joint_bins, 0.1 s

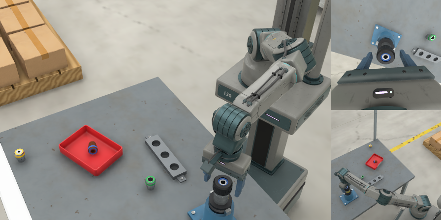R joints -45 60 -64 53 51 90 172, 671 243 191, 0 0 -100, 13 -99 0, 80. Torso joints 513. Base. Camera 1307 595 1096, -56 -48 -67, -65 76 0

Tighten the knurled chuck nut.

128 128 128 128 128 128 128 184 128 128 128 128
